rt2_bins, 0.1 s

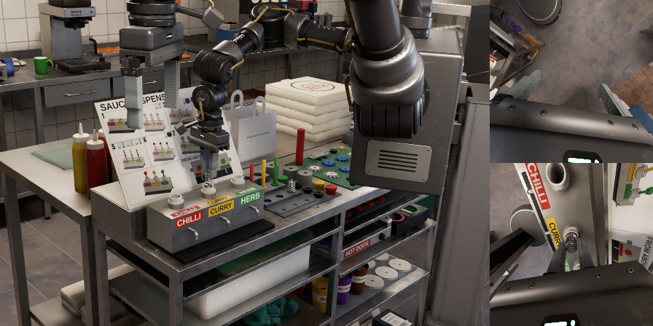R 539 -139 176, 0 0 -100, 87 -49 0, 22. L 387 501 523, 0 0 -100, 0 100 0, 110. Base. Camera 23 1252 746, 27 -90 -34, -95 -30 3

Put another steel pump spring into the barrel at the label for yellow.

0 128 128 124 128 128 128 210 128 128 128 128 128 128 0 128 128 128
